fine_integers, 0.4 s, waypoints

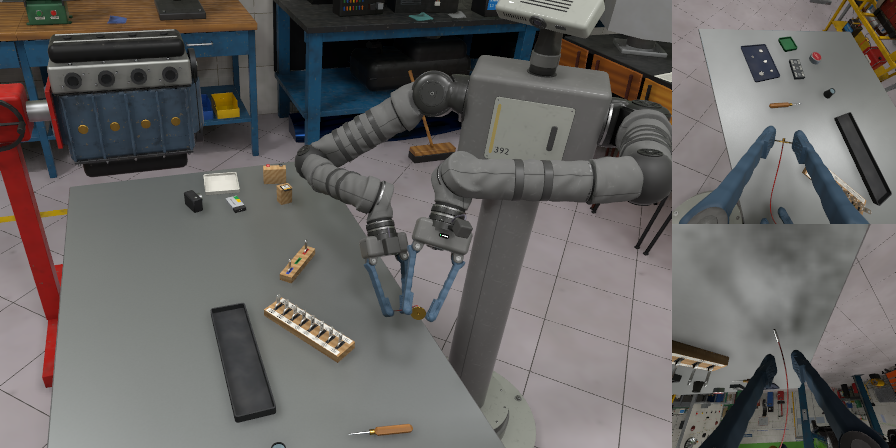R 511 -192 40, 54 41 -73, -66 75 -7, 24. L 657 -126 180, 60 -6 -79, 15 -97 19, 27. Camera 1464 -39 878, -80 -25 -55, -33 94 4
51076,-19211,4032,-8758,22435,2554,2371,65660,-12592,17958,28375,3113,9448,2652

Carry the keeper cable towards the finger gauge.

51070,-19198,4047,-8755,22426,2552,0,65653,-12599,17912,28400,3028,9365,2074
